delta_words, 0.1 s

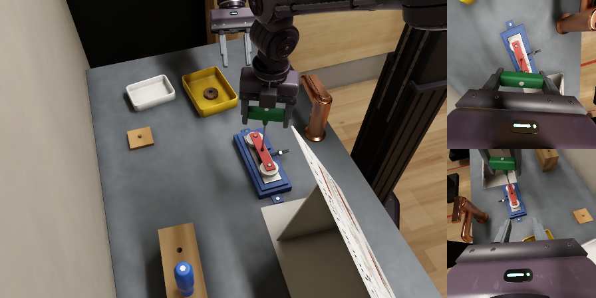R 21 604 756, 7 66 -75, -100 0 -10, 44. L 79 615 574, 0 100 0, 99 0 -13, 75. Base. Camera 774, -1 78 63, 100 2 0

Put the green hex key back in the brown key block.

R right 0 L right 1 cw 24 close 10 B500500500
